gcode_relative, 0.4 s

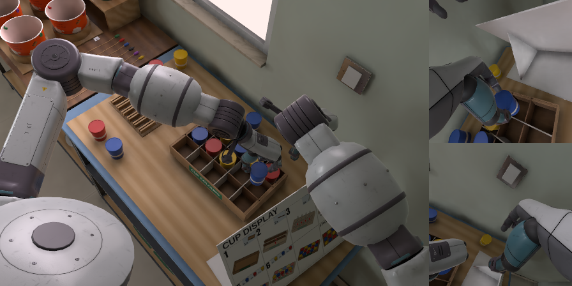R 701 -265 351, 0 0 -100, 92 -39 0, 48, tips 21 11 153, 22 105 155, 9 54 93. L 684 -162 164, 1 1 -100, -48 88 0, 32, tips 22 -21 154, 22 -91 155, 9 -55 81. Camera 112 -285 1169, 49 24 -84, 48 -88 2

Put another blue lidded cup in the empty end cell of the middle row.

T1 G91 G1 X0.0 Y0.2 Z0.0 A0.0 B0.0 C0.0 S48.1
T2 G91 G1 X-3.0 Y-4.8 Z-6.4 A0.0 B0.0 C0.0 S16.5
